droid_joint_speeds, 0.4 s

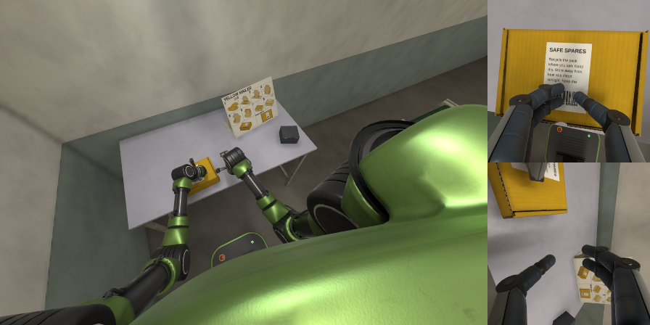R joints -13 -3 107 -2 -94 9, 554 -130 197, 77 5 -64, 64 5 77, 40, tips 0 -29 145, 12 28 147, -12 28 147. L joints -18 8 81 27 -62 96, 574 50 99, 34 15 -93, 7 -99 -14, 14, tips 0 16 146, 12 -15 147, -12 -15 146. Torso joints 763. Base. Camera 92 -28 971, 45 -21 -87, -42 -91 0

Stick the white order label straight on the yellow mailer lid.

[0.00, -0.01, 0.01, 0.00, 0.00, 0.00, 0.68, 0.000, 0.000, 0.000, 0.000, 0.000, 0.000, 0.000, 0.000, 0.000, 0.21, 0.42, -0.58, 0.12, 0.04, -0.29, 0.88, 0.000, -0.003, -0.003, 0.000, 0.000, 0.000, 0.000, 0.000, 0.000, 0.001, 0.000, 0.000, 0.000]
